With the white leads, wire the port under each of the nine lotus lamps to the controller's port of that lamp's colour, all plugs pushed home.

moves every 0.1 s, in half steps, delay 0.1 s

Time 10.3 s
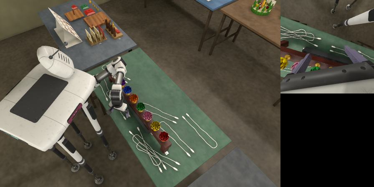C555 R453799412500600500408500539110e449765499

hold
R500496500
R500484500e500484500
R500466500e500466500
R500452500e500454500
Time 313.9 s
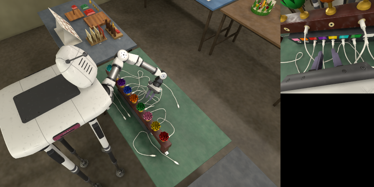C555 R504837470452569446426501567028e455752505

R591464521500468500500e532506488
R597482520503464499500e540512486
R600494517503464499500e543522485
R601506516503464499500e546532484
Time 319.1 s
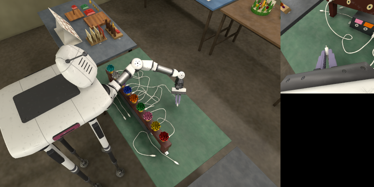C555 R561833452492571430401500512010e481762492

R467472445500536500500e519478479
R467478445500536500500e520480477
R467482445500536500500e523486476
R465486444499536502500e523490476
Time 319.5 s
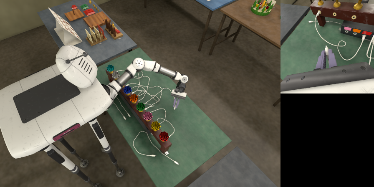C555 R554827440474571435407500538010e484757488

R465490444500536500500e523492476
R465496444500536500500e524494474
R463500443500536500500e525496473
R462504442500536500500e526496471
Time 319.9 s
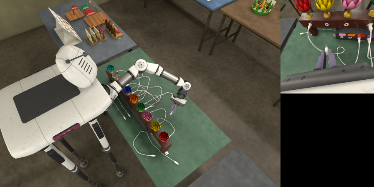C555 R546825427457571444421500561010e489755483

R460510441500536500500e524498470
R458514440500532500500e523500472
R458520444500526500500e520504477
R460524452500518500500e513506485
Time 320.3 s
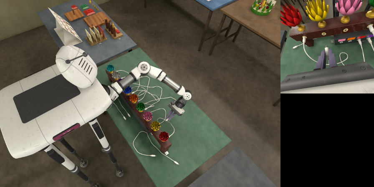C555 R538828414444571457439500579010e494754477

R468524464e509508491
R477520476500502500500
R485514487
R491510492
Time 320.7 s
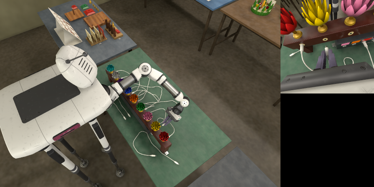C555 R532832407442571460444500583010e496755475

R495506497
hold
hold
R500500500
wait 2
R493498496
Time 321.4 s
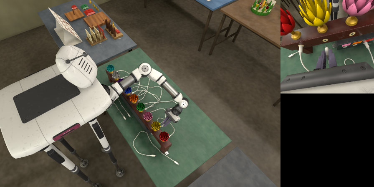C555 R531833406442571460444500583010e496756475

R488496493
R486496492501500498500
R484496491
R487498490
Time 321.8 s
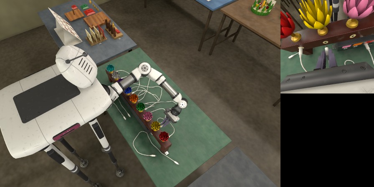C555 R528833405442572461444500583010e495754476

R489500491
R489500491
R489498491
R487500490
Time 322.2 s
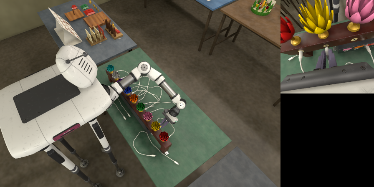C555 R526833403443572461443500582010e495754476

R484500488
R480500486e498492499
R477500485
R473500483
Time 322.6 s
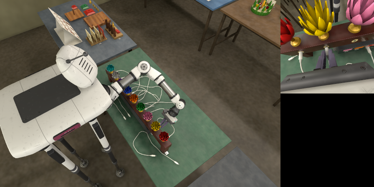C555 R525833403444573461443500582010e494752477

R471500482
R475500484
hold
R484498488
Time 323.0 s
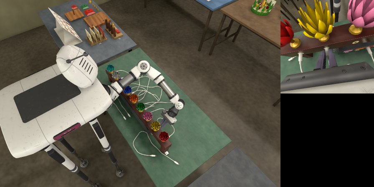C555 R524833402445574461443500582010e494751477

R490498494
R497498498
R502498501
R503498502
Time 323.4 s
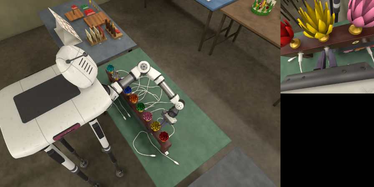C555 R524833402443573461443500582010e494753476

R505498503
hold
hold
R500500500
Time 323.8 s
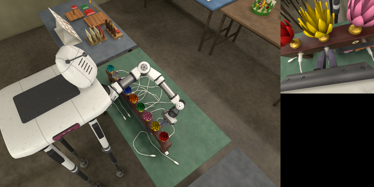C555 R524833402442571460444500583010e494754476

hold
hold
hold
R502500501500500500518
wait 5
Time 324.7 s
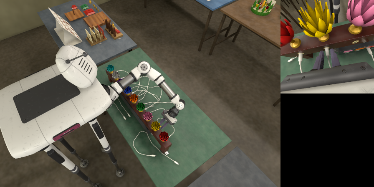C555 R524833402442571460444500583028e494754477

R502496501
R506486506
R513472510498500499500
R520460514496502500500
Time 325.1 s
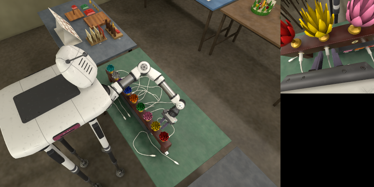C555 R525832403442571460444500583028e494753477

R527450517492504498500
R534436521484510496500e493490505
R533424523476514493500e493490505
R526420519473520492500
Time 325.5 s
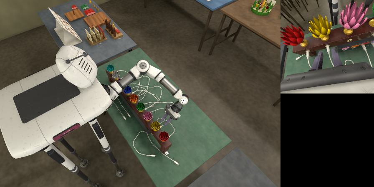C555 R531821406442570458447507584028e493751477

R514420512471522491500
R499418502471522491500
R482418492471522491500e487488511
R465422480471524491500e485482510
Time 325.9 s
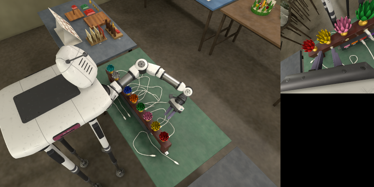C555 R534803409441565452461529588028e491751479

R453430474474526490500
R445446471478530490500
R441462471483532490500
R436476471484534491500e497496501
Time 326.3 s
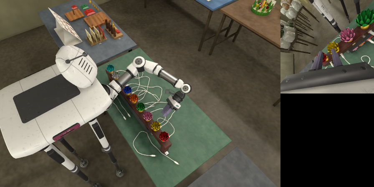C555 R525788404436561453482548586028e488748482

R433486469487534490500e499492497
R431496468491536491500e504494493
R430504470494536490500e511500488
R431510472496536491500e513500485
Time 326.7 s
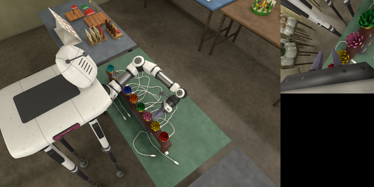C555 R510785397430562464508556582028e488747481

R433516476498538492500e519500479
R441524478502538492500e523498472
R446530481503536490500
R453536485505536491500
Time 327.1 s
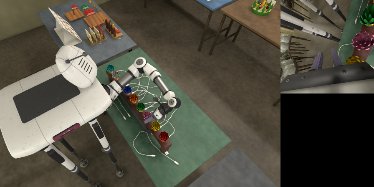C555 R496788391427566484534556576028e492746477

R459540486506536490500
R464546487506536490500e530500455
R466550488507536488500
R470554488510534487500
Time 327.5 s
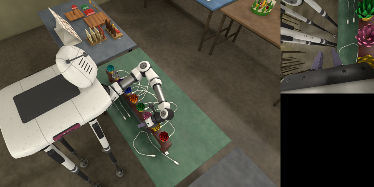C555 R486798388432573509560548564028e500747466

R473560487512532484500
R477570485513530482500e531500433
R478578483516528479500e531498424
R482582483517524478500e530504414
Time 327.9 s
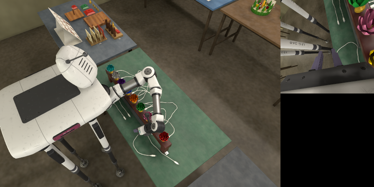C555 R481810385444577529577537552028e505748456

R487580486518524476500e527508412
R492572493517526478500e521510413
R497562498515528481500e516512422
R499550502513532485500e512514429
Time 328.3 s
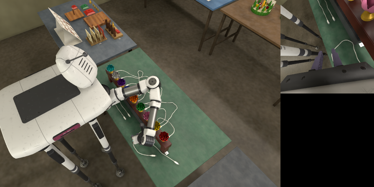C555 R478827382464579549590517540028e511750437

R501540507511534488500e507512438
R501532510508536491500e503506449
R502526513507536492500
R505522516508536493500
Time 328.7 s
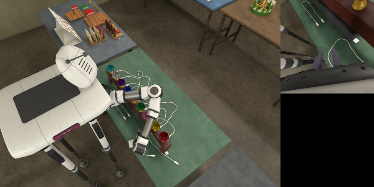C555 R478837384488577563599504513028e513752421

R505522516507536495500
R505524516505536496500
R506524517505536496500
R506528517506534497500
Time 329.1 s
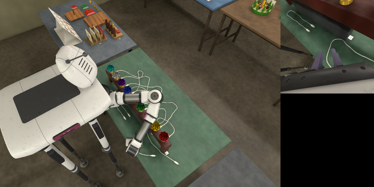C555 R478842387506574567599501490028e513754416

R505532516505528498500
R503534511503520499500
R502530508501512498500
R502524505
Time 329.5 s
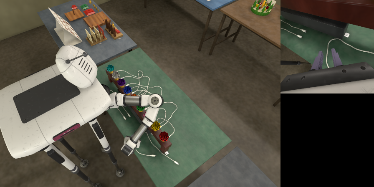C555 R480849391523571567595500468028e513759410

R501516503500502500500
R500508500
hold
hold
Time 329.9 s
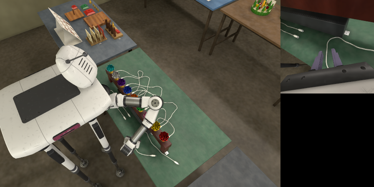C555 R480852391524571567594500466028e514760409

hold
hold
hold
R501500498
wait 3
R501504507500502500491
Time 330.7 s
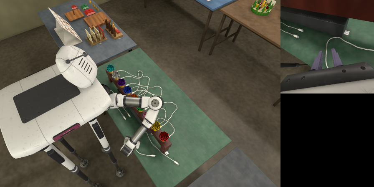C555 R480852391524571567594500466028e514760409

R502508517500504500500
R506516526500514500500
R509524533500524500500
R511530534500526500500
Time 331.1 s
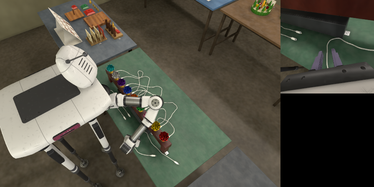C555 R481855395529571565591500459028e514760410

R511530529500522500500
R511528522500514500500
R507524516
R506518510
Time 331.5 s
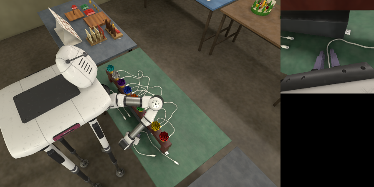C555 R483861401537571560585500447019e514763411

R504514505
R502510501
R502510501500500500480
hold
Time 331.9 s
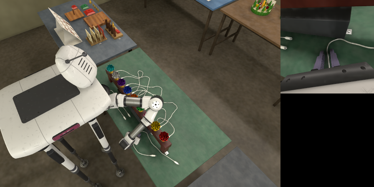C555 R483862402537570561585500447019e514764411

R502512501497500501500
hold
hold
hold
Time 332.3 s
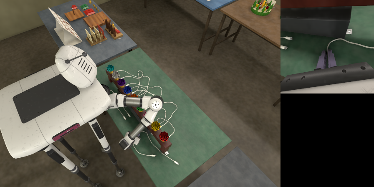C555 R483862402537570561585500447003e514764411

hold
hold
R505502498
R506488497497498501500
R508466491497494501500
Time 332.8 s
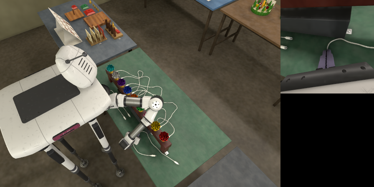C555 R483862402537571560585500448002e514764411

R505446482497490501500
R510432469496482500500
R513428461493474501500
R515434458489468503500
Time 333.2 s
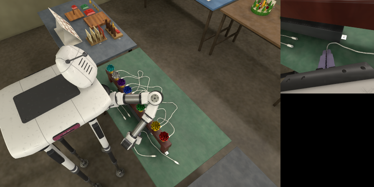C555 R485850397530573562590499457002e513755416

R512444458487466502500
R510454462487464502500
R511458465486464504500
R509462468486466504500
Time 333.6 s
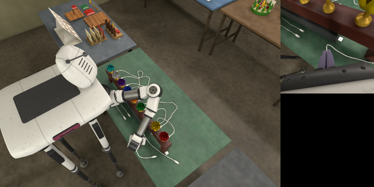C555 R488838388513579560598498482002e511746423

R507466472485466503500e498502540
R507466476485466503500e502520549
R505466480484466505500
R504468481484466505500
